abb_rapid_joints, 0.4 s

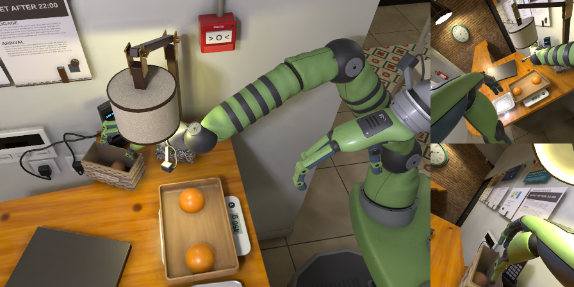R joints -10 33 -2 83 -111 43 105, 858 -305 130, 54 -29 -79, 70 -36 61, 59, tips 15 4 145, 23 78 144, 6 78 144. L joints -51 9 4 80 -42 84 50, 442 6 352, 0 0 -100, -100 0 0, 118, tips 15 27 141, 23 -110 144, 6 -110 144. Torso joints 506. Camera 716 314 844, -12 -64 -76, -99 17 1
T_ROB_R: MoveAbsJ [-10.2,32.7,-2.0,83.3,-110.9,42.7,104.9], vmax, fine, tool0;
T_ROB_R: g_MoveTo 59.3;
T_ROB_R: Set_thumb [14.6,3.6,145.4];
T_ROB_R: Set_index [23.3,77.7,143.7];
T_ROB_R: Set_middle [6.0,77.9,143.9];
T_ROB_L: MoveAbsJ [-51.3,9.1,4.4,79.6,-41.6,84.4,50.4], vmax, fine, tool0;
T_ROB_L: g_MoveTo 118.1;
T_ROB_L: Set_thumb [15.1,27.5,140.9];
T_ROB_L: Set_index [23.2,-110.2,143.8];
T_ROB_L: Set_middle [6.1,-110.3,143.7];
Set_torso [506.5];

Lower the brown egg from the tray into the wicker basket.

T_ROB_R: MoveAbsJ [-12.5,29.1,-1.6,88.5,-111.8,46.3,106.6], vmax, fine, tool0;
T_ROB_R: g_MoveTo 59.7;
T_ROB_R: Set_thumb [14.7,2.5,145.6];
T_ROB_R: Set_index [23.3,77.8,143.7];
T_ROB_R: Set_middle [6.0,78.0,143.8];
T_ROB_L: MoveAbsJ [-51.3,9.2,4.3,79.5,-41.6,84.4,50.3], vmax, fine, tool0;
